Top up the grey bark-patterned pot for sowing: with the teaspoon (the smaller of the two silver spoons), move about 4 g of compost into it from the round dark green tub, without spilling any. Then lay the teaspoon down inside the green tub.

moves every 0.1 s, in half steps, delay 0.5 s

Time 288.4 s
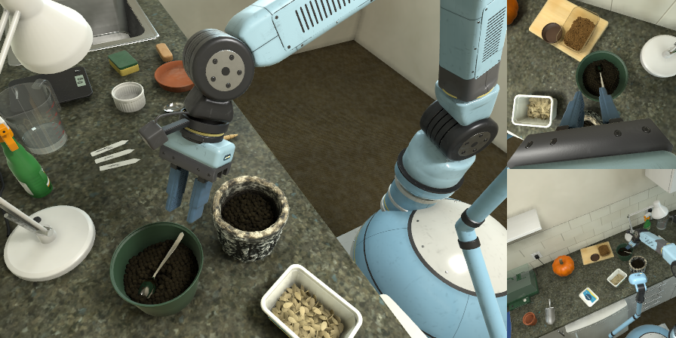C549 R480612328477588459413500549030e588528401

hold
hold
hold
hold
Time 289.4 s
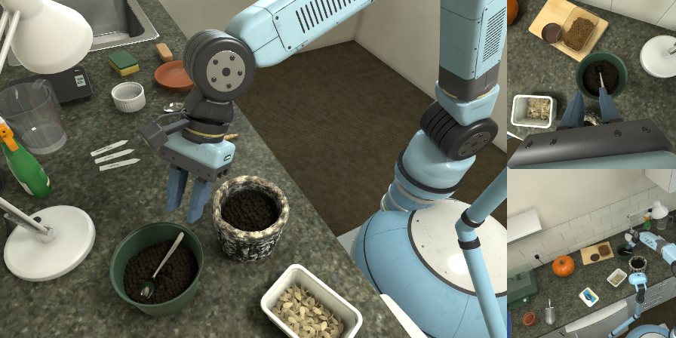C549 R480612328477588459413500549030e588528401

hold
hold
hold
hold
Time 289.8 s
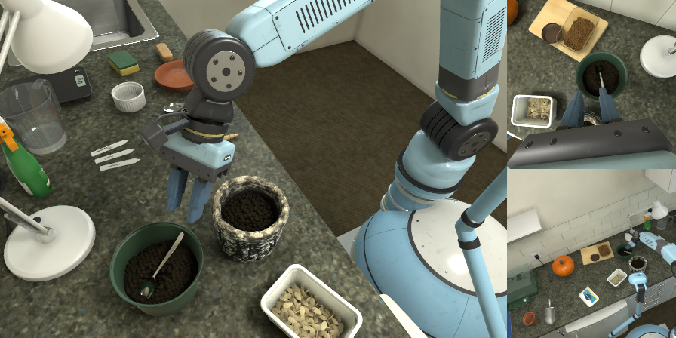C549 R480612328477588459413500549030e588528401

hold
hold
hold
hold
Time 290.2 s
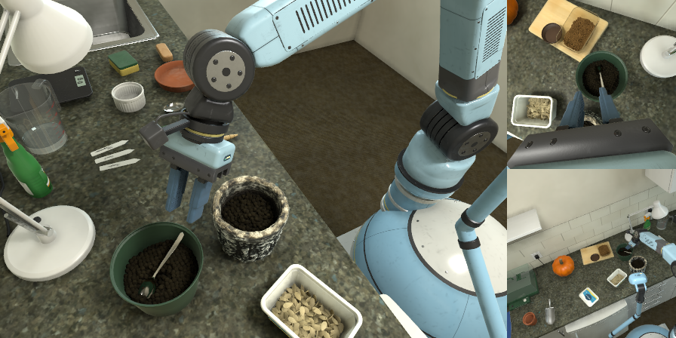C549 R480612328477588459413500549030e588528401

done
